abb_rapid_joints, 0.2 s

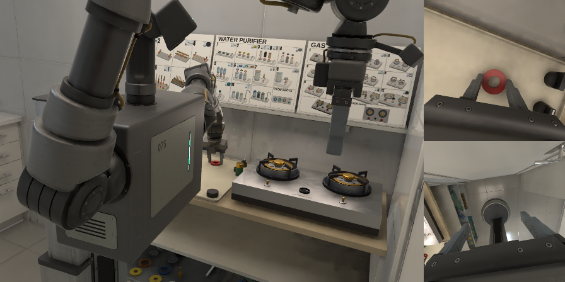R joints 164 -1 -141 93 -32 72 -172, 450 -76 479, 0 0 -100, 0 -100 0, 110. L joints 56 116 -129 71 -14 15 -24, -59 882 21, -1 31 -95, 100 3 0, 49. Torso joints 723. Base. Camera 439 -655 631, -31 90 -30, 94 34 5
T_ROB_R: MoveAbsJ [163.8,-0.9,-140.7,92.5,-31.8,71.6,-172.1], vmax, fine, tool0;
T_ROB_R: g_MoveTo 110.0;
T_ROB_L: MoveAbsJ [55.8,115.5,-129.0,71.3,-13.9,15.1,-23.9], vmax, fine, tool0;
T_ROB_L: g_MoveTo 49.2;
Set_torso [722.7];
Set_base [0.0,0.0,0.0];

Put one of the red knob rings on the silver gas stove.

T_ROB_L: MoveAbsJ [55.6,115.7,-128.8,71.5,-13.9,15.0,-23.9], vmax, fine, tool0;
T_ROB_L: g_MoveTo 39.1;
Set_base [0.1,0.0,0.0];
